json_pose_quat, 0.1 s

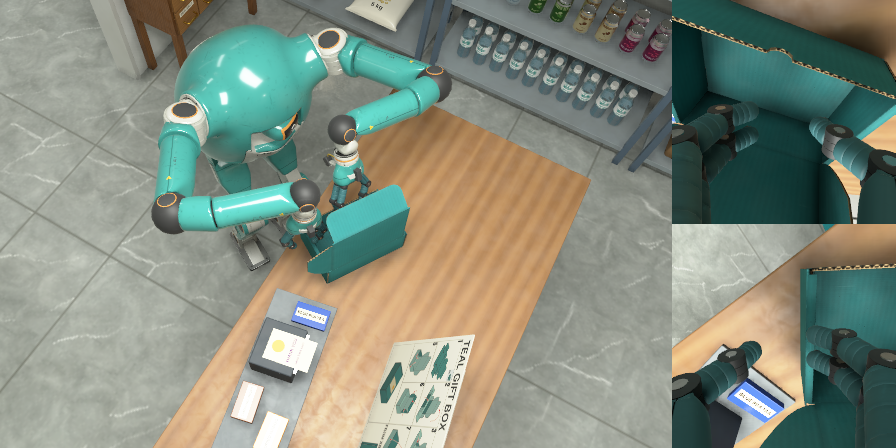R 493 -136 116, -1 -2 -100, 10 99 -2, 36, tips 0 -27 145, 12 26 146, -12 26 147. L 484 27 123, 41 -9 -91, -13 98 -15, 41, tips 0 30 146, 12 -28 146, -12 -29 147. Base. Camera 1065 -498 1572, -35 28 -89, 57 82 4
{"right": {"position": [0.493, -0.136, 0.116], "rotation": [0.003, -0.049, -0.999, 0.011], "gripper": 0.036, "thumb": [0.000, -0.027, 0.145], "index": [0.012, 0.026, 0.146], "middle": [-0.012, 0.026, 0.147]}, "left": {"position": [0.484, 0.027, 0.123], "rotation": [0.204, -0.077, 0.974, -0.060], "gripper": 0.041, "thumb": [0.000, 0.030, 0.146], "index": [0.012, -0.028, 0.146], "middle": [-0.012, -0.029, 0.147]}, "base": [0.000, 0.000, 0.000]}

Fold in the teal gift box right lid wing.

{"right": {"position": [0.493, -0.135, 0.115], "rotation": [0.002, -0.049, -0.999, 0.012], "middle": [-0.012, 0.027, 0.147]}, "left": {"position": [0.499, 0.017, 0.086], "rotation": [0.222, -0.048, 0.973, -0.034], "gripper": 0.042, "index": [0.012, -0.029, 0.146], "middle": [-0.012, -0.029, 0.146]}}
